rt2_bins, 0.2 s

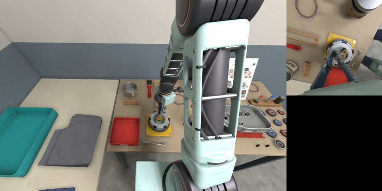R 399 39 122, 0 0 -100, -86 -51 0, 16. Base. Camera -4 137 754, 63 1 -77, 2 -100 0

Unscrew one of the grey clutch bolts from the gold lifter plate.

0 128 128 128 128 128 127 225 128 128 128
